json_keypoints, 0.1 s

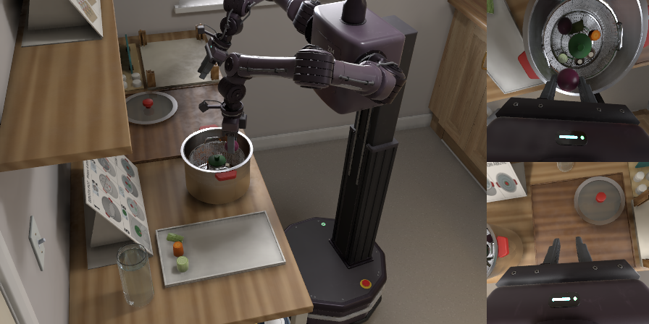R 435 -350 245, 53 -9 -84, -17 -99 0, 31. L 465 34 199, 0 1 -100, -49 -87 -1, 41. Base. Camera 944 1296 1263, -29 -71 -64, -93 37 1
{"right": {"points": [372.2, -339.5, 346.3, 439.8, -325.4, 245.0, 431.1, -375.4, 244.9]}, "left": {"points": [465.2, 32.7, 318.9, 450.6, 7.1, 198.7, 480.2, 60.0, 199.1]}, "base": [0.0, 0.0, 0.000]}

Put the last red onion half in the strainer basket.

{"right": {"points": [372.1, -339.6, 346.2, 439.8, -325.5, 244.9, 431.1, -375.5, 244.8]}, "left": {"points": [454.6, 20.5, 292.2, 439.3, 0.2, 172.2, 469.6, 41.3, 172.3]}, "base": [-0.1, -0.1, 0.000]}
